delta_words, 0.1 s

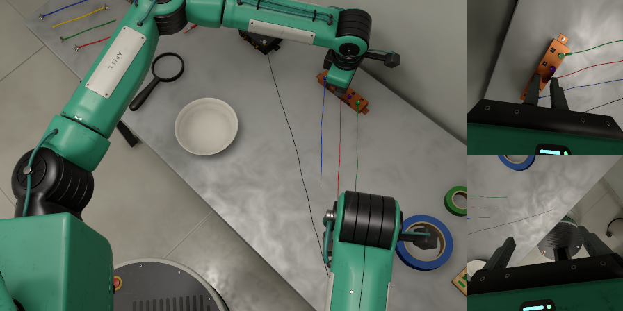R 104 836 165, 0 100 0, 8 0 -100, 110. L 148 1025 590, 0 100 -1, -44 0 -90, 18. Camera 1062, -9 92 38, 99 10 0

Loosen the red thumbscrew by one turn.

R right 0 tipaway 0 L right 0 cw 13 close 18
